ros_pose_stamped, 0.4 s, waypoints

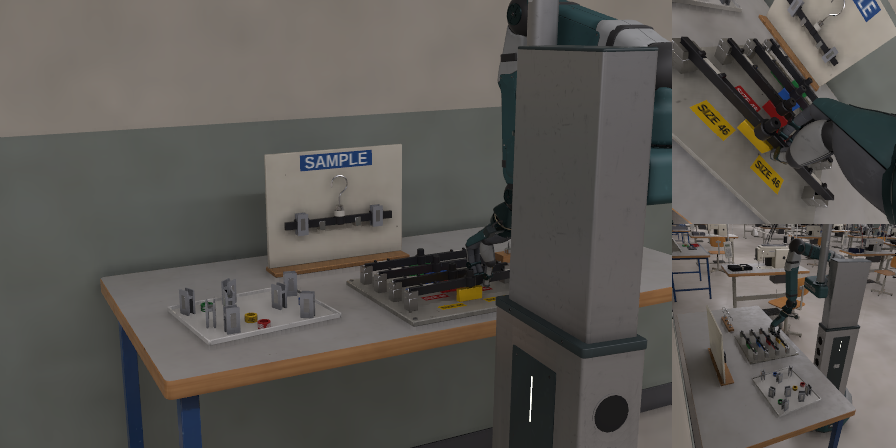R -20 436 52, 6 0 -100, -23 97 -1, 3, tips 14 36 125, 22 55 125, 3 52 124. Base. Camera -862 -1111 593, 30 93 -23, 95 -31 -1
pose: {position: {x: -0.0202, y: 0.4364, z: 0.0520}, orientation: {x: -0.114, y: 0.993, z: -0.003, w: 0.028}}
gripper: {position: 0.0026}
thumb: {thumb_x: 0.0141, thumb_y: 0.0358, thumb_z: 0.1249}
index: {index_x: 0.0216, index_y: 0.0545, index_z: 0.1250}
middle: {middle_x: 0.0029, middle_y: 0.0524, middle_z: 0.1244}
base: {forward: 0.0000, left: 0.0000, turn_left: 0.000}

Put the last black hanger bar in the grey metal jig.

pose: {position: {x: -0.0211, y: 0.4358, z: 0.0475}, orientation: {x: -0.115, y: 0.993, z: -0.002, w: 0.027}}
gripper: {position: 0.0001}
thumb: {thumb_x: 0.0151, thumb_y: 0.0498, thumb_z: 0.1209}
index: {index_x: 0.0207, index_y: 0.0484, index_z: 0.1229}
middle: {middle_x: 0.0041, middle_y: 0.0460, middle_z: 0.1211}
base: {forward: 0.0001, left: 0.0000, turn_left: 0.000}
